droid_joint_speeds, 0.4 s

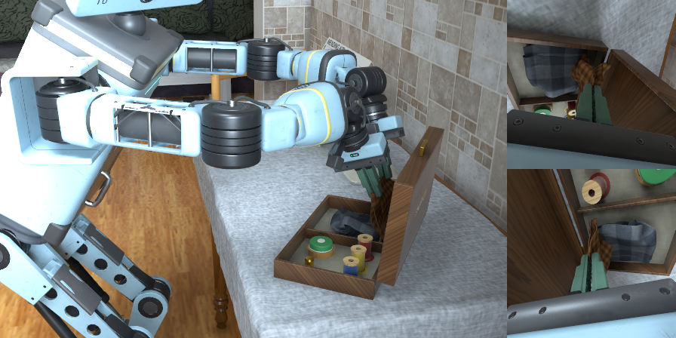R joints 122 26 -95 85 74 -68 -9, 655 -103 130, 40 12 -91, -88 33 -34, 4. L joints 119 7 -89 54 -87 65 112, 689 -13 131, 23 -36 -91, 88 -33 35, 2. Torso joints 346. Base. Camera 488 -1304 658, -7 93 -37, 100 7 -1

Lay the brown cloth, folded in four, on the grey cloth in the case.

[-0.11, 0.05, -0.15, 0.38, -0.24, 0.08, 0.42, 0.94, -0.12, 0.33, -0.14, 0.68, -0.20, -0.16, 0.40, 1.00, -0.003, 0.000, 0.000, 0.000]
